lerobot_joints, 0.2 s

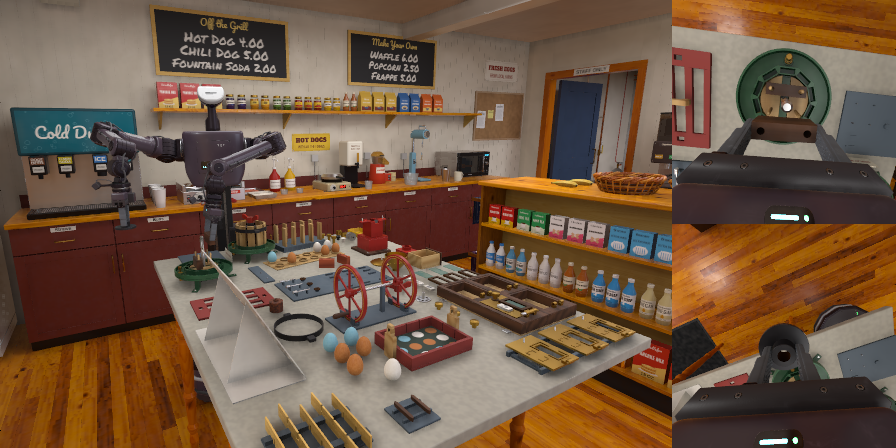R joints 116 49 -124 85 -78 17 -145, 537 -342 282, 0 0 -100, -100 3 0, 33. L joints 98 12 -112 87 -59 8 -86, 495 -36 196, 4 -18 -98, -96 -28 1, 83. Torso joints 856. Base. Camera 2260 65 621, -95 24 -22, 25 97 -1
{"right_j1.pos": 115.7, "right_j2.pos": 48.9, "right_j3.pos": -123.7, "right_j4.pos": 85.0, "right_j5.pos": -77.5, "right_j6.pos": 17.4, "right_j7.pos": -144.9, "right_grip.pos": 30, "left_j1.pos": 97.7, "left_j2.pos": 11.5, "left_j3.pos": -111.7, "left_j4.pos": 87.1, "left_j5.pos": -59.4, "left_j6.pos": 8.3, "left_j7.pos": -86.2, "left_grip.pos": 75, "t1.pos": 855.5, "forward.pos": 0.0, "left.pos": 0.0, "turn_left.pos": 0.0}

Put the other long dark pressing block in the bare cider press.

{"right_j1.pos": 115.9, "right_j2.pos": 48.8, "right_j3.pos": -123.6, "right_j4.pos": 85.1, "right_j5.pos": -77.7, "right_j6.pos": 17.5, "right_j7.pos": -144.8, "right_grip.pos": 0, "left_j1.pos": 95.7, "left_j2.pos": 9.7, "left_j3.pos": -112.8, "left_j4.pos": 84.7, "left_j5.pos": -57.2, "left_j6.pos": 7.4, "left_j7.pos": -88.5, "left_grip.pos": 66, "t1.pos": 855.7, "forward.pos": 0.0, "left.pos": 0.0, "turn_left.pos": 0.0}
